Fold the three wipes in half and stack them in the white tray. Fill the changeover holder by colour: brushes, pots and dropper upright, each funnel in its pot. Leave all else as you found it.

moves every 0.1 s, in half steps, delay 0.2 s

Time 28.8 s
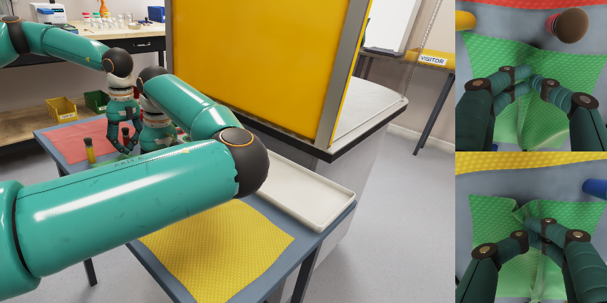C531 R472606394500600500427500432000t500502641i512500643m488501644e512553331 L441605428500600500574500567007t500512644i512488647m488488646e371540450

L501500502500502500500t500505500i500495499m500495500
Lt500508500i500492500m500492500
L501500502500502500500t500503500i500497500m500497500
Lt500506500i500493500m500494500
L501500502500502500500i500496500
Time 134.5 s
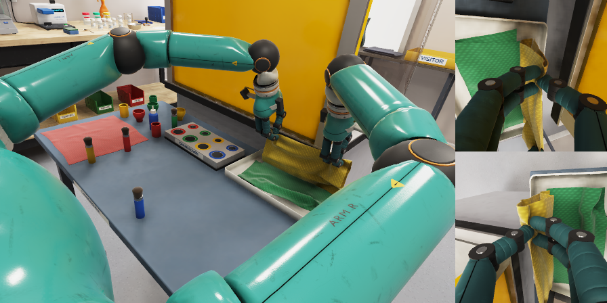C531 R578589401526593527436538433000t500495645i512507647m488509645e560544310 L541588427526593527564463567000t500516644i512503645m488502645e452537411

R488514486 L490516488
R487514487498500501500 L488516489497500503500
R487516487497500503500 L488516489
R488516486 L490516488498500501500
R487516485498500501500 L490518488498500501500
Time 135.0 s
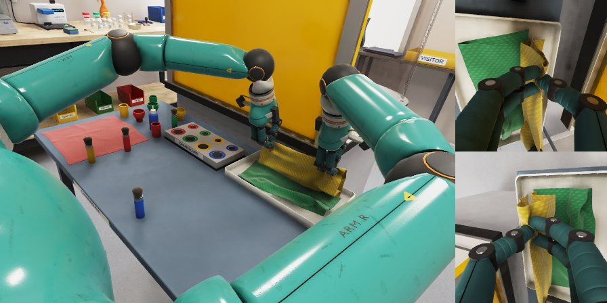C531 R575592398525593526436536433000t500495645i512507647m488509645e562545308 L539592424525593526565464568000t500516644i512503645m488502645e450538413

R486516486497500503500 L490518488497500503500
R486518486 L487518487495500504500
R488518486497500503500 L487518487
R487518485495500504500 L487518487497500503500
R486516486495500504500 L488518486497500505500
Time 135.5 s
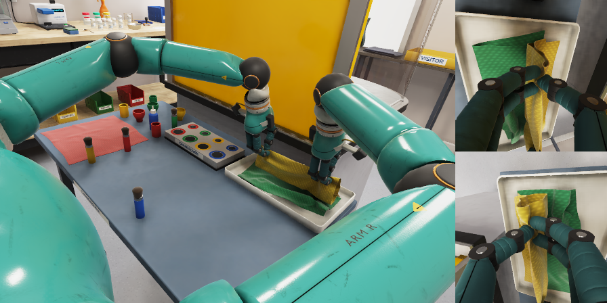C531 R571597394523594524435533432000t500495645i512507647m488509645e564547305 L535597421523595523565467568000t500516644i512503645m488502645e448540414

R486516486495500504500 L490518488497500505500
R488516486 L490518488497500503500
R488516489497500503500 L488516489497500503500
R488516489495500504500 L489514491495500504500
R490516488 L492514491
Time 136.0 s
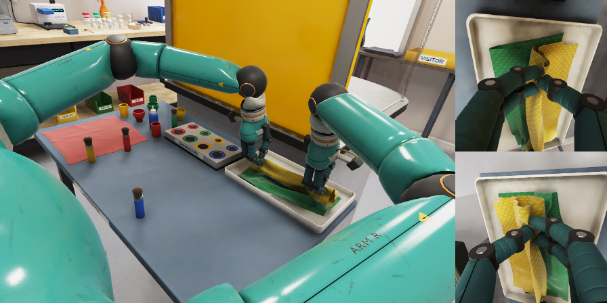C531 R567602390520596521434529431000t500495645i512507647m488509645e566549303 L532603417520596521566472569000t500516644i512503645m488502645e447542415

R491514489497500503500 L494514492497500503500
R492512491495500504500 L494514492495500504500
R489514491 L494512492
R491514489498500504500 L494512492497500503500
R492514491497500505500 L495512494497500503500
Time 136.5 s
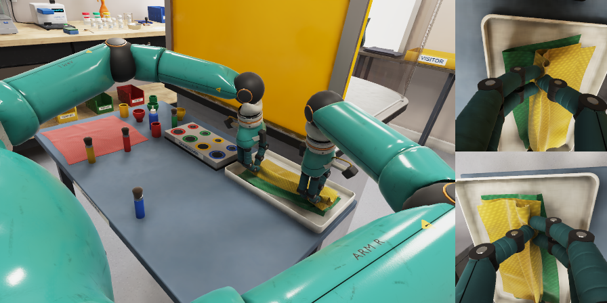C531 R564606387517597517433524430000t500495645i512507647m488509645e566551302 L530606415516597517567476570000t500516644i512503645m488502645e447543416

R494512492 L496510495497500503500
L497506497497500503500
hold
hold
R500500500498500501500
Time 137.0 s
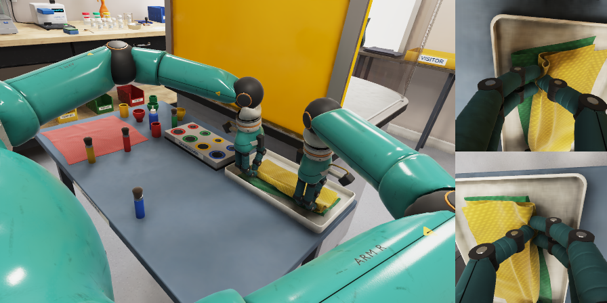C531 R562609385514598516432521429000t500495645i512507647m488509645e567552302 L528609414514598515568479571000t500516644i512503645m488502645e447545416

Rt500503498i500496498m500499500 Lt500496499i500499499m500498500
Rt500497500i500501499m500501501 Lt500497501i500491501m500491502
R500498500t500493501i500505500m500503502 L500498500498500501500t500499501i500485501m500485501
R500498500498500501500t500491501i500507500m500505501 Li500485501m500487501
Rm500504501 Li500490501m500491501
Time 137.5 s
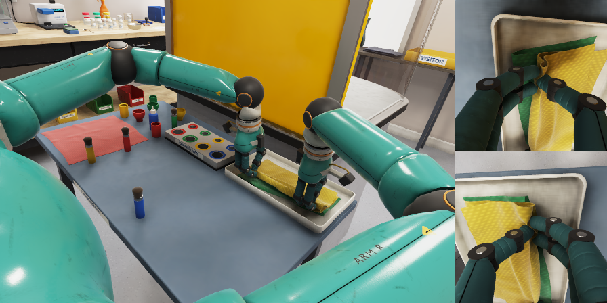C531 R562609385514598515432520429000t500493645i512507646m488509645e567552302 L528609414514598515568480571000t500514645i512498645m488498646e447545416

Rt500494500i500505500m500504500 Lt500502501i500494501m500494501
R497498500498500501500i500504500m500504500 L500498500498500501500t500504500i500495500m500495500
Rt500496500i500504500m500504500 Lm500496500
R500498500t500496500i500504500m500504500 L500498500t500504500i500497500m500496500
R500498500m500503500 L500498500498500501500i500497500m500497500
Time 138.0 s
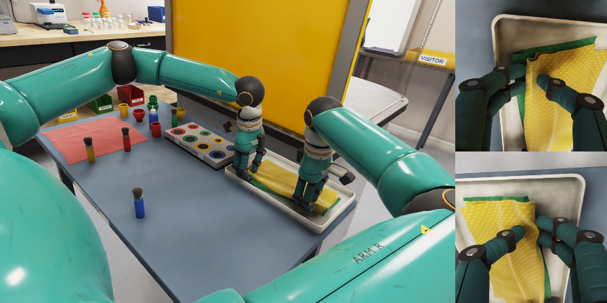C531 R562608385513598514432519429014t500483646i512515646m488515646e566552303 L528608414513598513568481571015t500517645i512484646m488485646e447545416

R500496500498500501500t500496500i500504500m500504500 L500496500t500504500i500496500m500496500
R500496500
R499496498 L498496501500500503500t500502500
R499494498498500501500 L498492501
R499488498497500503500i500501500m500501500 L500488500497500503500t500501500i500499500m500499500
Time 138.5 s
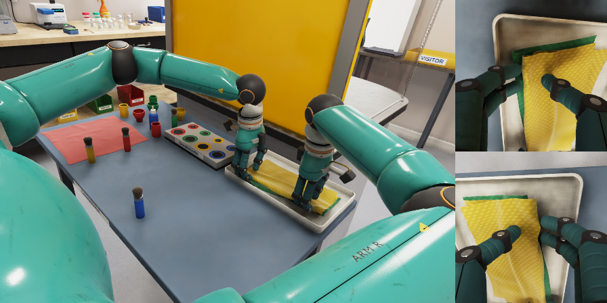C531 R562608385512598513432518429024t500478646i512520646m488520646e566552303 L528608413513598513568482571024t500521645i512480646m488480647e448544415

R497482497495500504500 L499484498
R496478495495500504500e497482500 L497478497497500503500
R495474494497500503500 L497474497495500504500
R495470494497500503500t500499500i500501500m500501500 L496470495495500504500m500499500
R495472494495500504500 L495470494497500503500
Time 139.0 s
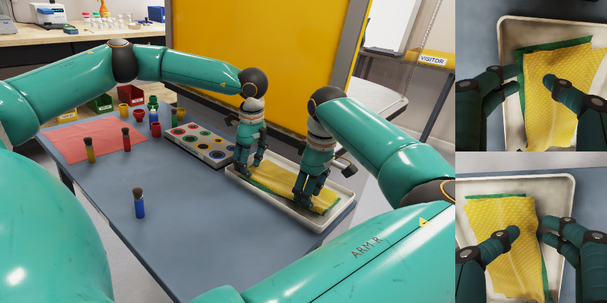C531 R561604384510599510432514428026t500478646i512521646m488521647e566550303 L528604413510599511568485571027t500523645i512479646m488479647e448543415

R492472494 L493472495497500503500
R489472491497500503500 L491474492497500505500
R487474485494500505500 L488474489495500507500
R485476482494500505500 L486474483494500505500
R479474478495500504500 L482474481495500504500
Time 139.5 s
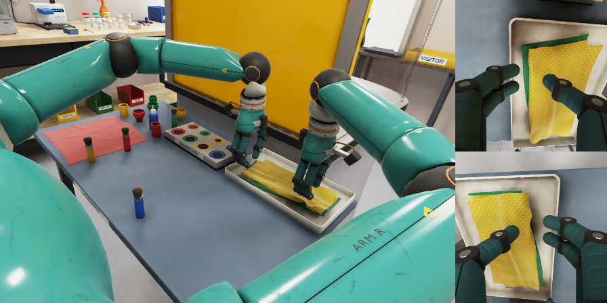C531 R559595381507600507431509428028t500477646i512522646m488522647e565545303 L526595411506600507569491572027t500523645i512478646m488478647e448539414

R473474473495500504500 L475474476495500504500
R470474470495500507500 L473474473494500505500
R469474469495500507500 L470474470494500505500e481480503
R470476468494500505500 L471476472497500505500e483480501
R481486480 L480484483e490488501
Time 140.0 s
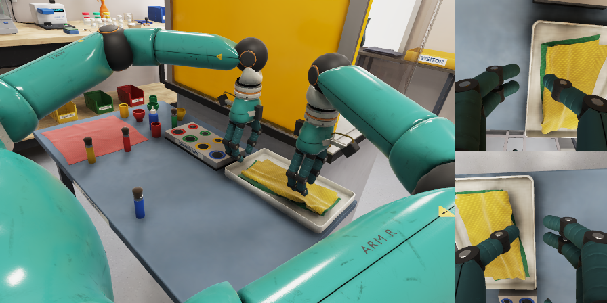C531 R552588374502600502431503428028t500477646i512522646m488522647e566542300 L519588405502600502569498572027t500523645i512478646m488478647e444535415

R495496494 L492496494498500501500e497494500
R500500500
hold
hold
hold
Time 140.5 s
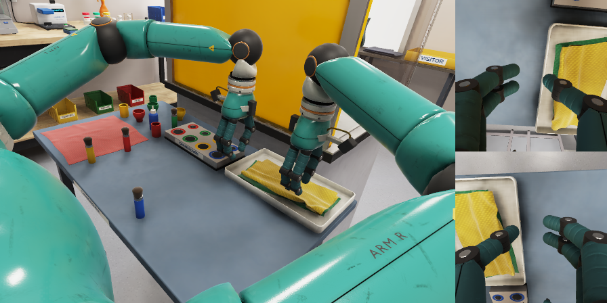C531 R549586370500600500431500428028t500477646i512522646m488522647e567541299 L516586402500600500569500572027t500523645i512478646m488478647e443533415

B500501500
B500503500
B500505500
B500507500
B500510500
B500513500
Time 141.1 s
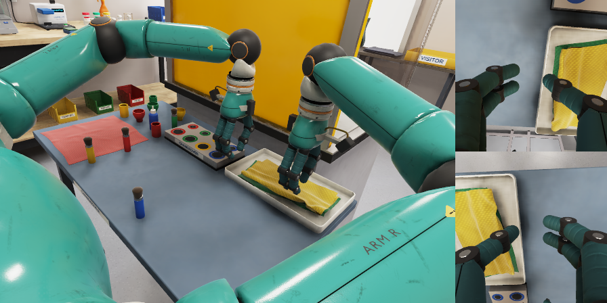C531 R547586372500600500431500428028t500477646i512522646m488522647e565541300 L514586403500600500569500572027t500523645i512478646m488478647e441533416

B500515500
B500518500
B500520500
B500522500
B500524500
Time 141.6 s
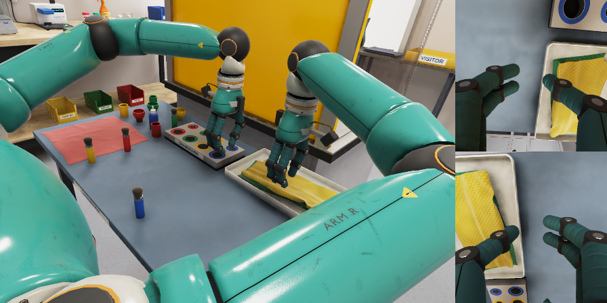C531 R541586378500600500431500428028t500477646i512522646m488522647e559541306 L508586409500600500569500572027t500523645i512478646m488478647e435533422

B500526500
B500528501
B500530501
B500532500
B500533500
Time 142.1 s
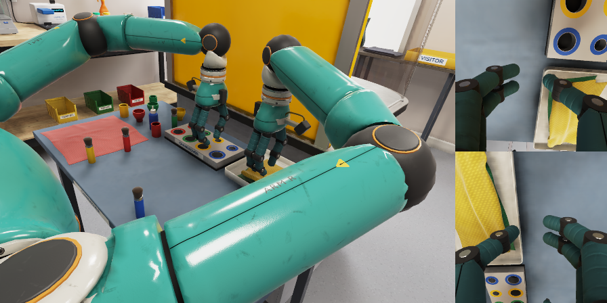C531 R530586388500600500431500427028t500477646i512522646m488522647e548541317 L497586419500600500569500572027t500523645i512478646m488478647e424533432

B500534500
B500536500
B500537500
B500537500
B500538500
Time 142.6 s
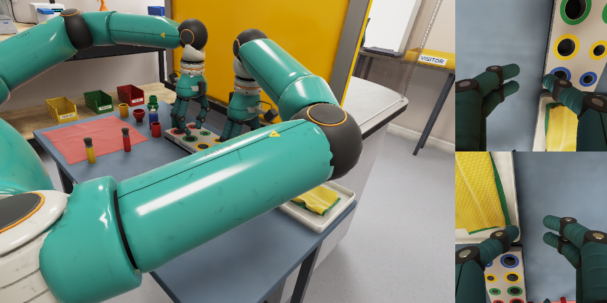C531 R517586400500600500431500427028t500477646i512522646m488522647e537541327 L485586431500600500569500572027t500523645i512478646m488478647e413533443

B500539500
B500539501
B500540501
B500540500
B500540500
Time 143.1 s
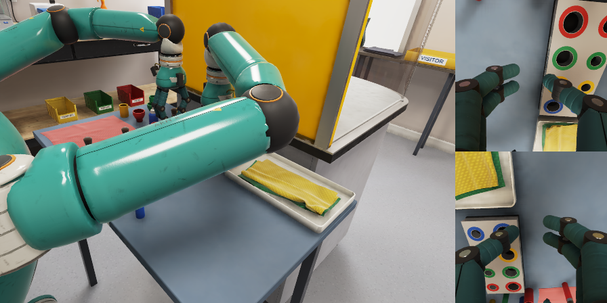C531 R500586416500600500431500427028t500477646i512522646m488522647e519541345 L467586447500600500569500573027t500523645i512478646m488478647e394533460

B500539500
B500538500
B500538500
B500538500
B500537500
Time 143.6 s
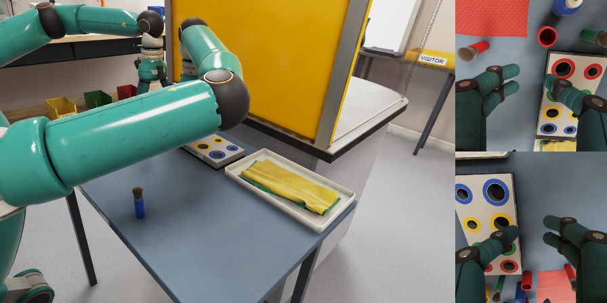C531 R486586430500600500431500427028t500477646i512522646m488522647e506541357 L453586461500600500569500573027t500523645i512478646m488478647e382533472

B500536501
B500534501
B500533500
B500531500
B500530500
